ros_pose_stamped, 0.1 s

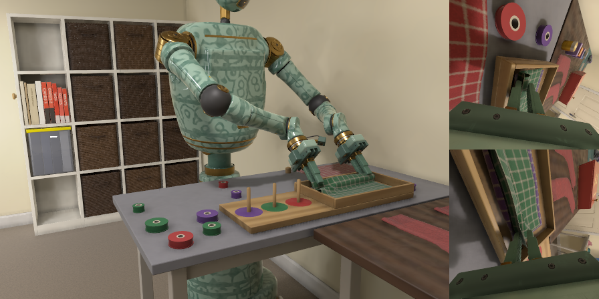R 522 -42 833, 69 -19 -70, 68 -17 71, 13. L 568 155 831, 69 -17 -71, 69 -17 71, 13. Base. Camera 1175 -952 1155, -75 63 -20, 64 76 -2
right_pose: {position: {x: 0.5221, y: -0.0422, z: 0.8326}, orientation: {x: 0.730, y: 0.564, z: 0.234, w: 0.308}}
right_gripper: {position: 0.0131}
left_pose: {position: {x: 0.5682, y: 0.1553, z: 0.8308}, orientation: {x: 0.728, y: 0.569, z: 0.238, w: 0.300}}
left_gripper: {position: 0.0131}
base: {forward: 0.0000, left: 0.0000, turn_left: 0.000}

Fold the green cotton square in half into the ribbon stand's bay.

right_pose: {position: {x: 0.5204, y: -0.0413, z: 0.8351}, orientation: {x: 0.730, y: 0.564, z: 0.234, w: 0.309}}
left_pose: {position: {x: 0.5658, y: 0.1555, z: 0.8332}, orientation: {x: 0.728, y: 0.569, z: 0.239, w: 0.299}}
base: {forward: -0.0001, left: 0.0000, turn_left: 0.000}
